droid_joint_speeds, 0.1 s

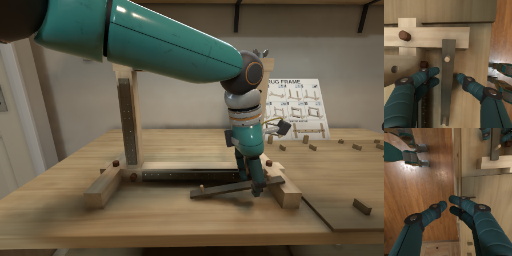R joints 77 86 -59 124 96 -87 58, 381 -287 162, 0 0 -100, 100 0 0, 3, tips 0 -10 146, 12 10 146, -12 10 146. L joints 98 13 -86 60 90 -62 66, 527 -133 44, 11 -22 -97, -99 0 -11, 32, tips 0 25 145, 12 -24 146, -12 -24 147. Torso joints 466. Base. Head 0 16. Camera 201 0 262, 96 0 -28, 0 -100 0

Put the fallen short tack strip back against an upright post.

[0.00, 0.00, 0.00, 0.00, 0.00, 0.00, 0.00, 0.98, 0.000, 0.000, 0.000, 0.000, 0.000, 0.000, 0.000, 0.000, 0.000, -0.07, -0.04, 0.14, -0.25, 0.20, -0.09, -0.38, 0.82, 0.000, 0.000, 0.000, 0.000, 0.000, 0.000, 0.000, 0.000, 0.000, 0.000, 0.000, 0.000, 0.00, 0.00, 0.00]
